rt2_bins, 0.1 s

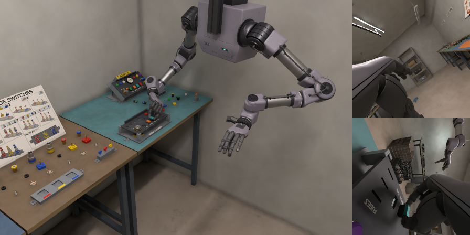R 287 -274 74, 69 20 -70, -16 98 12, 10, tips 16 29 124, 22 63 125, 5 45 63, -12 43 56, -28 40 52. L 378 374 228, 60 22 -77, -72 -26 -64, 96, tips 15 12 123, 26 -105 124, 5 -106 125, -16 -106 122, -40 -102 103. Base. Camera 1211 1053 981, -56 -67 -49, -77 64 1

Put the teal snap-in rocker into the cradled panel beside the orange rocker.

0 128 128 126 128 128 128 255 128 128 128 128 128 128 128 128 128 128 128 128 128 128 128 128 128 128 128 128 128 0 128 128 128 128 128 128 128 128 128 128 128 128 128 128 128 128 128 128
